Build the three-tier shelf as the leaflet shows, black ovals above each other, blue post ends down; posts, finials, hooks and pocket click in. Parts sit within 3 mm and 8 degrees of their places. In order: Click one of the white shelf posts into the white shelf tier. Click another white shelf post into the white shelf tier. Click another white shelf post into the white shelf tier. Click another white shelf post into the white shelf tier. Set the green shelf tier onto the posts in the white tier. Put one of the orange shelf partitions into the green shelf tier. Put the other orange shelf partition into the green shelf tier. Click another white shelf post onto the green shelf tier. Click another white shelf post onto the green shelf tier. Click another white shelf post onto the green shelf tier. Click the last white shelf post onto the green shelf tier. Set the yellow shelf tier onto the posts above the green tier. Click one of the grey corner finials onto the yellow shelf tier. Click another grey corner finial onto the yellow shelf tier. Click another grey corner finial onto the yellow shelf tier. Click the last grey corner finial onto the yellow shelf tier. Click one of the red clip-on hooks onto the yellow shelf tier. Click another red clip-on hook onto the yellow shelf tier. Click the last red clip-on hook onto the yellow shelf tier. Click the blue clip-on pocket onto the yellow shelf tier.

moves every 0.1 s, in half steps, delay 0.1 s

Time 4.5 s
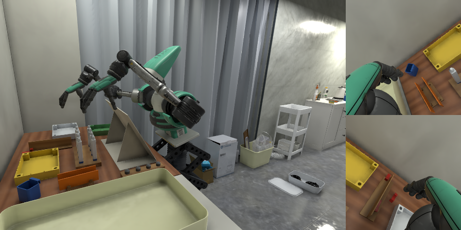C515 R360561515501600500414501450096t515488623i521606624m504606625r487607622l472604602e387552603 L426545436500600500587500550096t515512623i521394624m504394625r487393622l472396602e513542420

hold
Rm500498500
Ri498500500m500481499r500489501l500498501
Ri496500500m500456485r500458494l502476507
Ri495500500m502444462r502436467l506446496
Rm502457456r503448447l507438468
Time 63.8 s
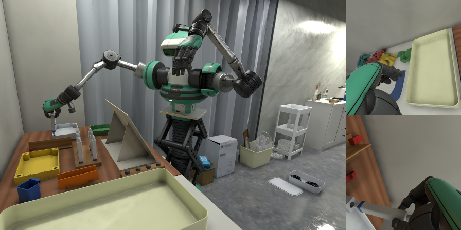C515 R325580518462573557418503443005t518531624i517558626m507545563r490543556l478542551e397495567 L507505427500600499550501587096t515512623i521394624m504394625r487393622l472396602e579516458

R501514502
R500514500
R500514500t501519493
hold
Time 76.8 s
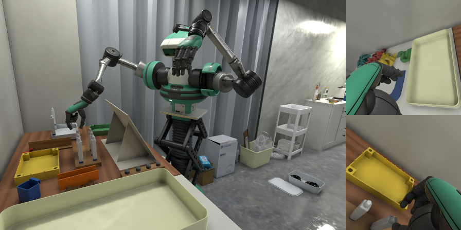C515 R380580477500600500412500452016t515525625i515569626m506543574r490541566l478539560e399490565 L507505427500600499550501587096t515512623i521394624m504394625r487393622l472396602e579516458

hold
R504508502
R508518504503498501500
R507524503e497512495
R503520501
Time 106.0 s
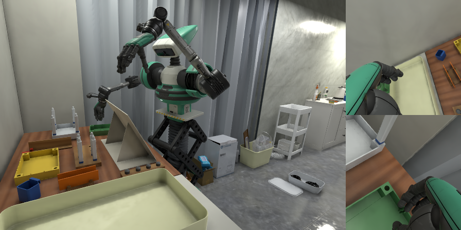C515 R371599581513598485432520571025t515527624i521567625m504567626r488568621l473570609e417538647 L462505430500600499571501571096t515512623i521394624m504394625r487393622l472396602e539517441

R532520558495534496500e555516528
R523516543497526497500e538504520
R512510523498516499500
R505504510
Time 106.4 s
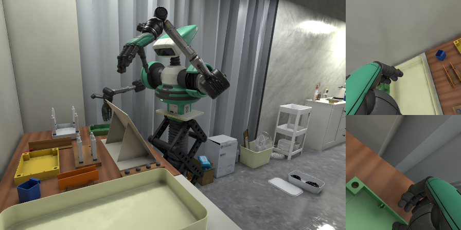C515 R377602591512597479450524583026t515526624i521567625m504567626r488568621l473570609e429544653 L462505430500600499571501571096t515512623i521394624m504394625r487393622l472396602e540517441

hold
hold
hold
R500514497
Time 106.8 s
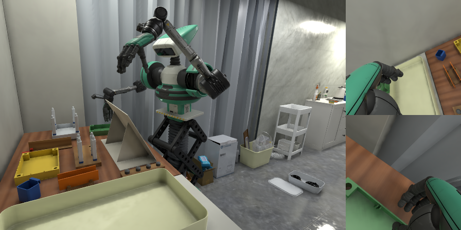C515 R378603593511597478454524586026t515526624i521567625m504567626r488568621l473570609e431544654 L462505429500600499571501571096t515512623i521394624m504394625r487393622l472396602e540516441

R501530496
R501540498
R500540500
R500538500
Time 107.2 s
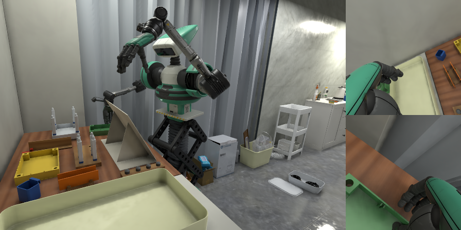C515 R379609593511597478454524586026t515526624i521567625m504567626r488568621l473570609e429544653 L462505430500600499571501571096t515512623i521394624m504394625r487393622l472396602e540516441

R500534500503500500500
R500520500
R500506500500500500500
hold
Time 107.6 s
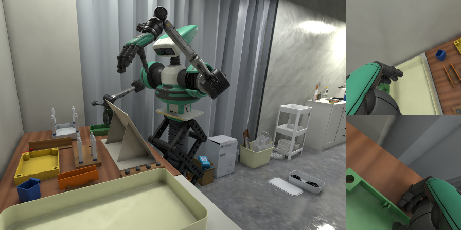C515 R378615593512597480454523586026t515526624i521567625m504567626r488568621l473570609e427544652 L462505430500600499571501571096t515512623i521394624m504394625r487393622l472396602e540516441

Rt500502500i500497500m500496499r500498500l500498500
Rt500504500i500495500m500494499r500496500l500495500
Ri500495500r500496500
Rt500504500i500495500m500495500r500496500l500495500
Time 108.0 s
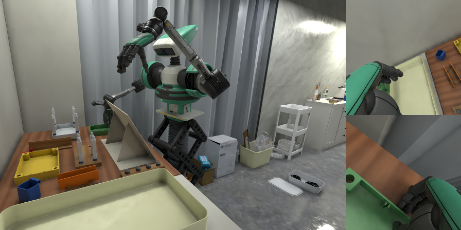C515 R378615593512597479454524586022t515528624i521565625m504564625r488566621l473568609e428544652 L462505430500600499571501571096t515512623i521394624m504394625r487393622l472396602e540516441

Rt500503500i500495500m500496500r500495500l500495500
Rt500503500i500495500m500496500
Rt500503500i500495500m500495500r500495500l500495500
Rt500503500i500494500m500496500r500495500l500495500
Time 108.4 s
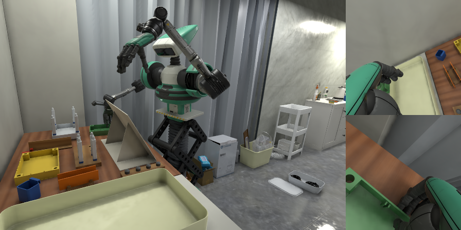C515 R378615593512597479454524586011t515532624i521558626m504558625r488560621l472561609e428544652 L462505430500600499571501571096t515512623i521394624m504394625r487393622l472396602e540516441

Rt500503500i500494500m500495500r500495500l500495500
Rt500504500i500499499m500495500r500495500l500495500
Ri500501499r500495500l500496500
Rt500504500l500497500
